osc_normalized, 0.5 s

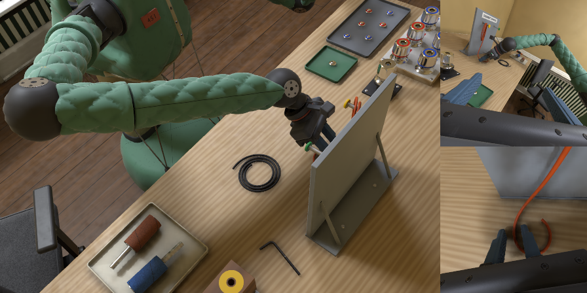R 858 -216 16, 62 8 -78, 13 -99 1, 27. L 622 185 198, 14 -98 -12, -97 -16 20, 110. Camera 1057 -813 878, -41 44 -80, 83 54 -13

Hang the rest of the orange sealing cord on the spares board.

[0.003, 0.004, 0.001, 0.000, 0.000, 0.000, 0.78, 0.000, 0.000, 0.000, 0.000, 0.000, 0.000, -1.00]
